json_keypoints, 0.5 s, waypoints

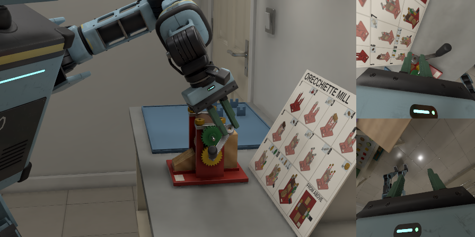R 384 -397 254, 0 -1 -100, 1 -100 1, 61. L 582 201 178, 38 26 -89, -63 -63 -46, 20. Base. Camera 1007 -897 543, -43 86 -28, 89 45 -1
{"right": {"points": [384.8, -395.4, 374.0, 383.7, -356.1, 253.6, 384.7, -437.1, 254.4]}, "left": {"points": [536.0, 169.1, 284.0, 569.2, 188.4, 168.6, 594.2, 213.3, 186.8]}, "base": [0.0, 0.0, 0.000]}

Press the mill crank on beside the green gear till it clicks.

{"right": {"points": [384.8, -395.7, 374.0, 383.8, -356.1, 253.7, 384.8, -437.1, 254.4]}, "left": {"points": [541.6, 85.2, 189.7, 558.1, 185.8, 125.5, 566.8, 192.9, 142.1]}, "base": [0.0, 0.2, 0.000]}
